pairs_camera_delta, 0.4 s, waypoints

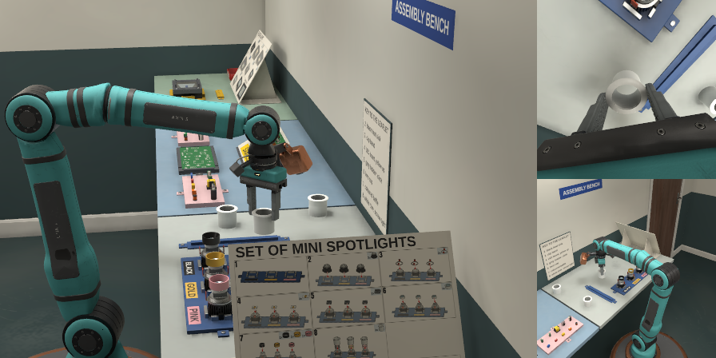R -12 83 2017, 1 94 33, -82 -18 55, 59. Base. Camera 858, -1 -95 -33

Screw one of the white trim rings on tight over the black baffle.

position x=-81 y=-27 z=-60 rotation rx=-0.6 ry=-36.8 rz=-12.5 grip=-8 | base forward=+0 left=+1 turn_left=+0.0
